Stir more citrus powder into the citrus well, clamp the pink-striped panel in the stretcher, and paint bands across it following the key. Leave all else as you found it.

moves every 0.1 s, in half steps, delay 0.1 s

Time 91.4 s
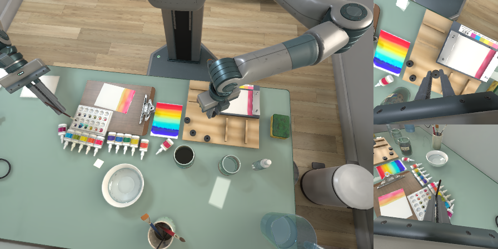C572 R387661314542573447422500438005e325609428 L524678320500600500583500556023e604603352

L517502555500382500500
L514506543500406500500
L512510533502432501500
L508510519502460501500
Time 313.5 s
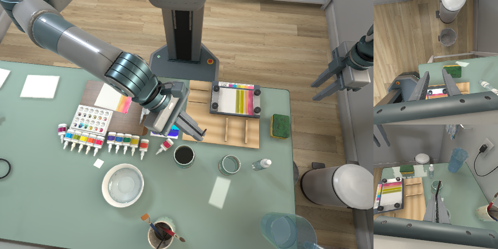C572 R505639281557578472456500410005e401592355 L610653328500600500491500400040e646596404

R463624472e490578490
R485618490
R494594498
R488560495
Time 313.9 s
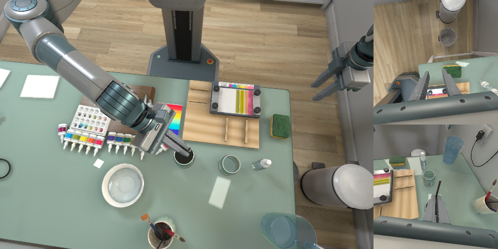C572 R499656276556578472455500411005e399602354 L610653328500600500491500400040e646596404

R482536488
R494516485
R513506487
R527500504
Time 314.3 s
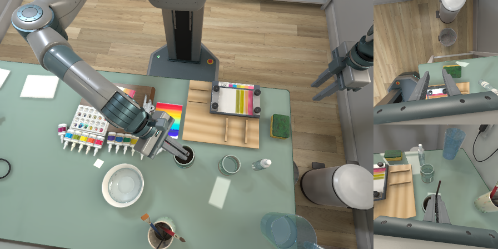C572 R497662274556578472455500411005e400606354 L610653328500600500491500400040e646596404

R529498521
R510496535
R489496538
R470496524
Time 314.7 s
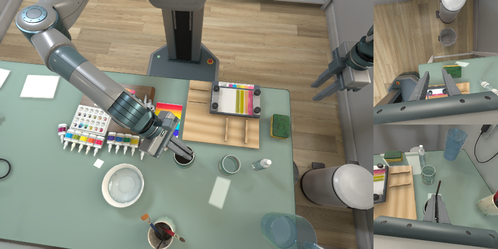C572 R501663276556578471455500411005e401605354 L610653328500600500491500400040e646596404

R464498506
R471498484
R486500470
R507498469
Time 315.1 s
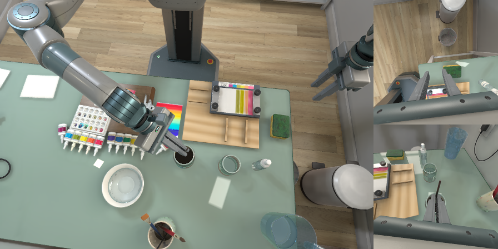C572 R496662277556578472455500411005e397605355 L610653328500600500491500400040e646596404

R525498479
R533496501
R530496520
R521496522
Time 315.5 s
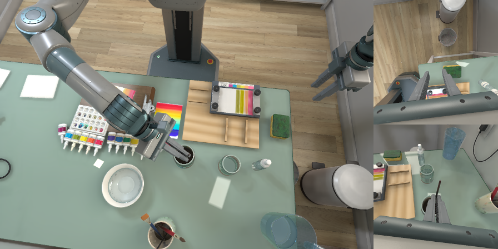C572 R500663274556578472455500411005e401606353 L610653328500600500491500400040e646596404

hold
hold
R501500506
hold
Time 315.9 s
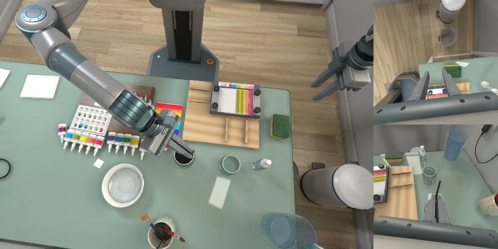C572 R502662276556578471455500411005e401605354 L610653328500600500491500400040e646596404

R499498504
R496498505
R489498514
R478498521
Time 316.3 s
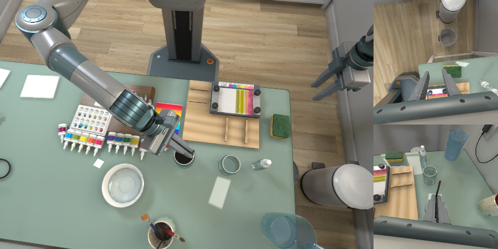C572 R502663276556578472455500411005e401605354 L610653328500600500491500400040e646596404

R466496516
R461496504
R469498485
R484496472
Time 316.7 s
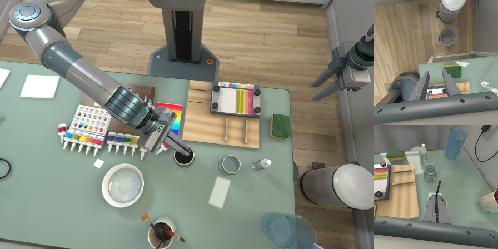C572 R497662278556578471455500411005e396605355 L610653328500600500491500400040e646596404

R496478476
R503452487
R507410501
R504380511e512432505
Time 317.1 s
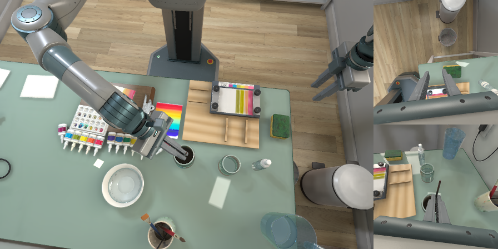C572 R497661274556578472455500411005e398605354 L610653328500600500491500400040e646596404

R484370523500502500500
R455384536500506500500
R412426550500512500500
R377466562498516499500
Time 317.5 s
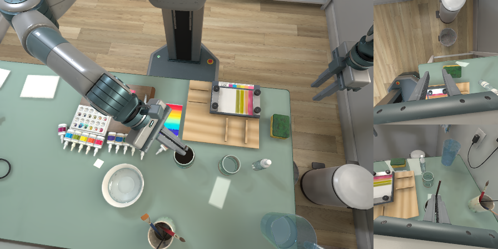C572 R494641277556578470453500412005e393592358 L610653328500600500491500400040e646596404

R352498567498518499500
R341512571500518497500
R338518574501518498500e359498589
R338520574500518500500
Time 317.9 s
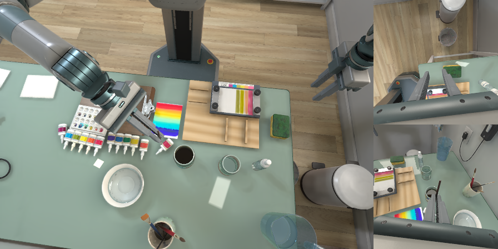C572 R473640286553577464445499416005e371590370 L610653328500600500491500400040e646596404

R338522574500518500500
R335522574500520500500
R335522574500520497500
R335522574500520497500e388528623
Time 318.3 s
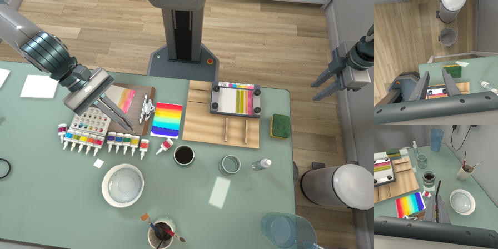C572 R448643297549576459437499422005e351592386 L610653328500600500491500400040e646596404

R335522574500520497500e396532629
R337520573498520499500e408532631
R335520574498520499500e415538638
R338522574498518499500e425540638
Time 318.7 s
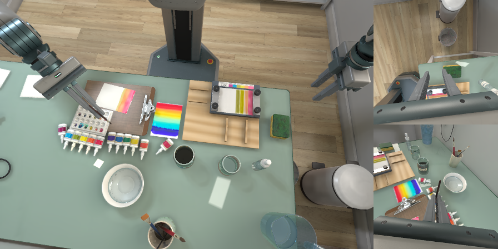C572 R423647307546575453429499430005e335597406 L610653328500600500491500400040e646596404

R349528570500516497500e438540633
R365536563500514497500
R391548550500512497500
R414558538
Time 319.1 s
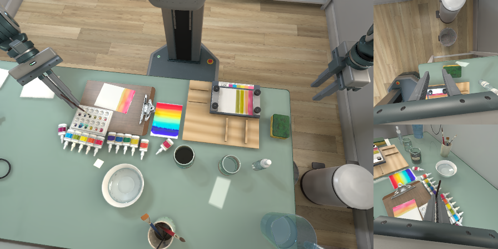C572 R401651317543574449423500436005e326603426 L610653328500600500491500400040e646596404

R437562529
R455558520
R473540514
hold
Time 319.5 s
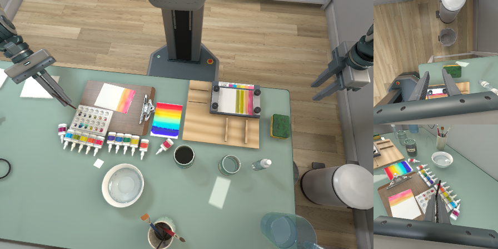C572 R391660321542574448422500438005e324608433 L610653328500600500491500400040e646596404

R495508503
hold
hold
hold
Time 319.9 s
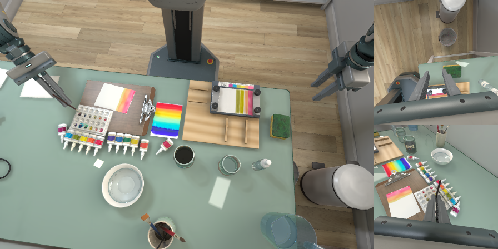C572 R390662322542574448422500438005e324608433 L610653328500600500491500400040e646596404

hold
hold
R502498501
hold
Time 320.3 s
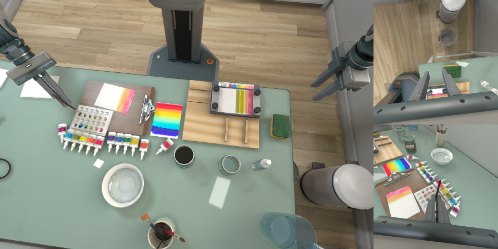C572 R390662322542574448422500438005e324608433 L610653328500600500491500400040e646596404

R503498503
hold
hold
hold
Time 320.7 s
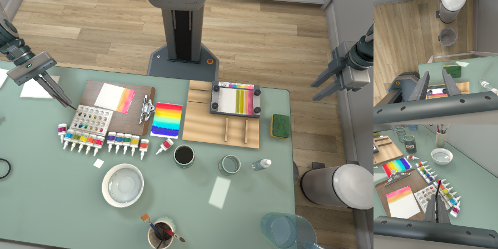C572 R390662322542574448422500438005e324608433 L610653328500600500491500400040e646596404

hold
R499510502497500500500
R497520503
R497526503497500497500
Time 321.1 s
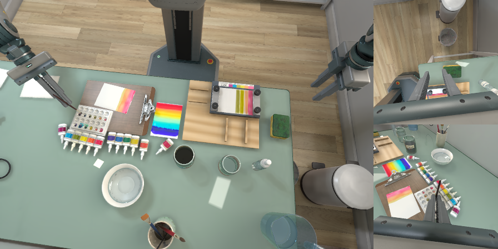C572 R390663322542574447422500438005e324609433 L610653328500600500491500400040e646596404

R497524503
R499522502
R500518503
R500512503
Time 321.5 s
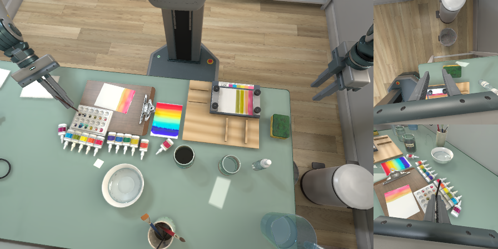C572 R390666322543573447422500438005e323610434 L610653328500600500491500400040e646596404

hold
hold
hold
R499498502
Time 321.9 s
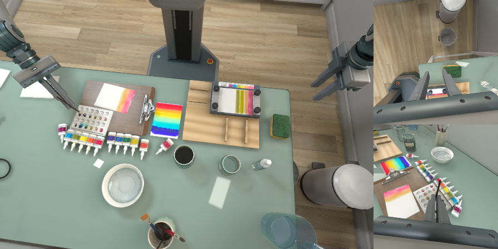C572 R390667322543573446422500438005e323610434 L610653328500600500491500400040e646596404

R499494502
R501492498
R504494498
R504498498
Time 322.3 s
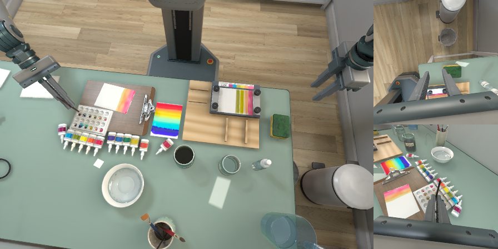C572 R390667322543573447422500438005e323610434 L610653328500600500491500400040e646596404

R503506500
hold
hold
R499504502
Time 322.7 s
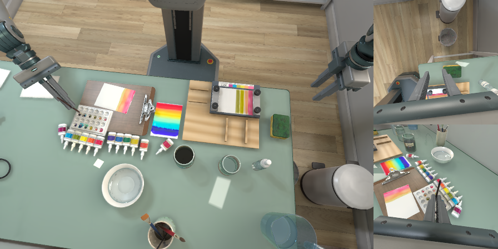C572 R391667321543573446422500438005e324610433 L610653328500600500491500400040e646596404

hold
hold
R499498502
R500492503
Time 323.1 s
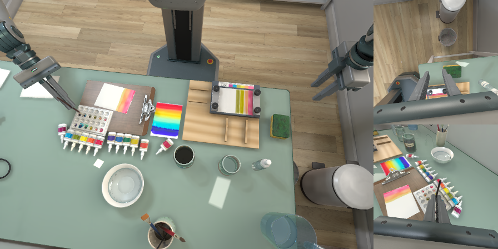C572 R391667321543573446422500438005e324610433 L610653328500600500491500400040e646596404

R496492507
R494492511
R494500511
R495508509
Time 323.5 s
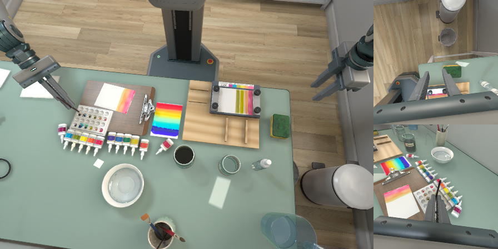C572 R390667322543573447422500438005e323610434 L610653328500600500491500400040e646596404

hold
hold
R499504502
hold
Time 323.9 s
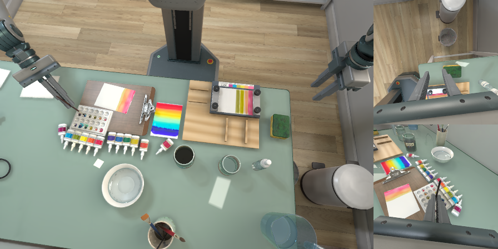C572 R390667323543573446422500438005e323611435 L610653328500600500491500400040e646596404

hold
R499498502
R502494501
R504492501e501490496
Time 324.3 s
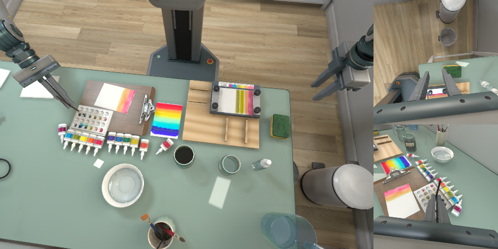C572 R390667323543573446422500438005e323611435 L610653328500600500491500400040e646596404

R507492501
R507498501
R504506501
hold
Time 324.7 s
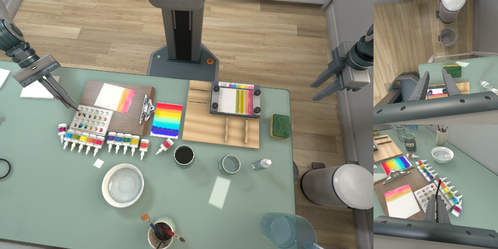C572 R390667323543573446422500438005e323609434 L610653328500600500491500400040e646596404

hold
R500504503
hold
hold
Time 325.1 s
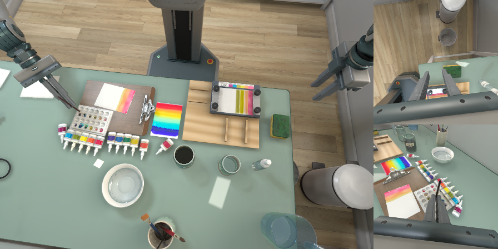C572 R391667322543573446422500438005e323610434 L610653328500600500491500400040e646596404

hold
hold
R500498503
R499492502
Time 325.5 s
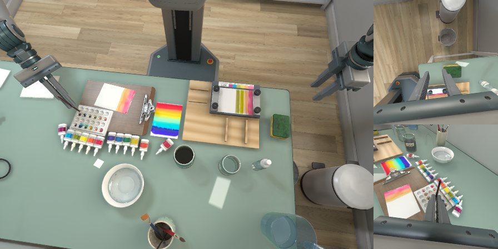C572 R391667322543573446422500438005e323610434 L610653328500600500491500400040e646596404

R496492499
R491492495
R491500495
R494506498
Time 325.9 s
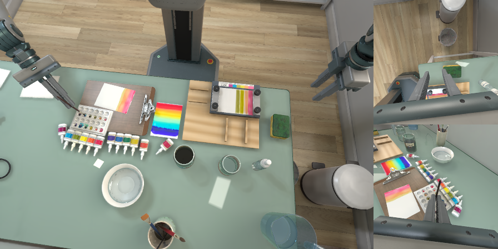C572 R390667322543573447422500438005e323609434 L610653328500600500491500400040e646596404

R497510500
hold
hold
hold
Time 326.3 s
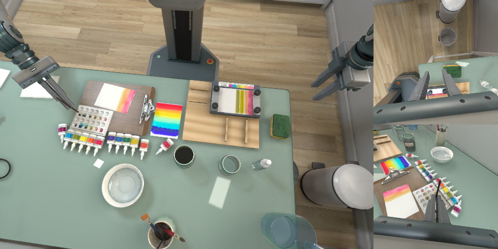C572 R390667322543573446422500438005e323610434 L610653328500600500491500400040e646596404

R500480503
R503454503
R512410505
R529382506499496502500
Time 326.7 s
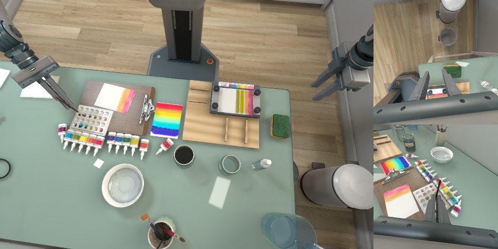C572 R390665322543573446422500438005e323609434 L610653328500600500491500400040e646596404

R574392504500490503500e513456459
R621424504502482501500e523454428
R658460503503476503500e533458400
R676482503503474503500e540462388
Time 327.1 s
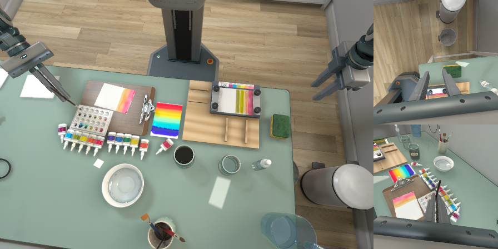C572 R401650322545574449425500434005e326602426 L610652328500600500491500400040e646596404

R684490503502472501500e549464380
R685494505500472500500e558468376
R685496508500472500500e569470373
R685496508501472498500e577470372
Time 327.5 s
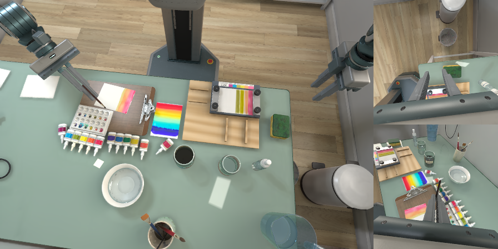C572 R424648322549575456433500425005e331598413 L610653328500600500491500400040e646596404

R684498506501472498500e588472371
R684498506501472498500e597474373
R684496506500472497500e604478376
R684496506500472497500e612486380
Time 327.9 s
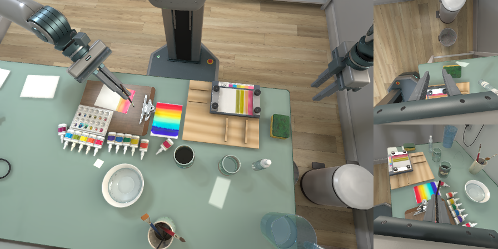C572 R456648323556575465447500415005e348592389 L610653328500600500491500400040e646596404

R683496508497472497500e620488386
R683496508498472496500e626496391
R681496507498472496500e632496399
R680496508498472496500
